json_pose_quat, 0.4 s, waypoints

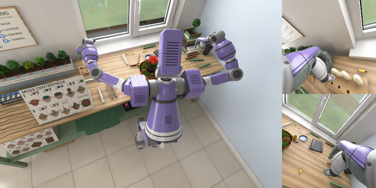R 423 -371 1156, 1 0 -100, 99 14 1, 22, tips 15 21 124, 15 73 125, 6 43 74, -10 40 66. L 591 598 971, -1 -1 -100, -52 -85 1, 38, tips 15 -20 125, 23 -73 126, 7 -74 125, -10 -40 66. Base. Camera -457 326 1947, 51 -16 -84, -16 -98 9
{"right": {"position": [0.423, -0.371, 1.156], "rotation": [0.004, 0.654, 0.756, 0.001], "gripper": 0.022, "thumb": [0.015, 0.021, 0.124], "index": [0.015, 0.073, 0.125], "middle": [0.006, 0.043, 0.074], "ring": [-0.010, 0.040, 0.066]}, "left": {"position": [0.591, 0.598, 0.971], "rotation": [0.004, 0.962, -0.272, -0.003], "gripper": 0.038, "thumb": [0.015, -0.020, 0.125], "index": [0.023, -0.073, 0.126], "middle": [0.007, -0.074, 0.125], "ring": [-0.010, -0.040, 0.066]}, "base": [0.000, 0.000, 0.000]}

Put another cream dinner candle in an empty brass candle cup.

{"right": {"index": [0.015, 0.072, 0.125], "middle": [0.006, 0.044, 0.074], "ring": [-0.010, 0.040, 0.065]}, "left": {"position": [0.593, 0.607, 0.969], "rotation": [-0.001, 0.965, -0.261, -0.001], "thumb": [0.015, -0.019, 0.125], "ring": [-0.010, -0.040, 0.065]}}
